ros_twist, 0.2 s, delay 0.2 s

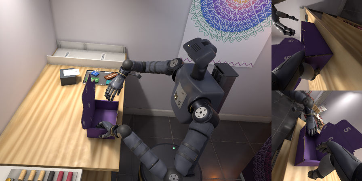R 492 -138 967, 22 7 -97, 56 81 19, 79, tips 15 -1 124, 21 94 126, 4 94 125, -13 95 121, -28 96 107. L 588 96 879, 68 -3 -73, 4 100 0, 5, tips 14 -42 122, 21 -61 126, 4 -63 127, -12 -66 121, -28 -66 109. Base. Camera 587 858 1834, -18 -76 -62, -98 15 9

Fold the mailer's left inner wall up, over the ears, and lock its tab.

right_twist: {linear: {x: 0.000, y: 0.000, z: 0.000}, angular: {x: 0.00, y: 0.00, z: 0.00}}
right_gripper: {position: 0.080}
right_thumb: {thumb_x: 0.000, thumb_y: 0.000, thumb_z: 0.000}
right_index: {index_x: 0.000, index_y: 0.000, index_z: 0.000}
right_middle: {middle_x: 0.000, middle_y: 0.000, middle_z: 0.000}
right_ring: {ring_x: 0.000, ring_y: 0.000, ring_z: 0.000}
right_little: {little_x: 0.000, little_y: 0.000, little_z: 0.000}
left_twist: {linear: {x: 0.000, y: 0.000, z: 0.000}, angular: {x: 0.00, y: 0.00, z: 0.00}}
left_gripper: {position: 0.007}
left_thumb: {thumb_x: -0.010, thumb_y: 0.077, thumb_z: 0.031}
left_index: {index_x: 0.003, index_y: -0.057, index_z: 0.017}
left_middle: {middle_x: -0.001, middle_y: -0.043, middle_z: 0.013}
left_ring: {ring_x: 0.000, ring_y: -0.015, ring_z: 0.001}
left_little: {little_x: 0.001, little_y: -0.006, little_z: 0.000}
cmd_vel: {linear: {x: 0.000, y: 0.000}, angular: {z: 0.00}}
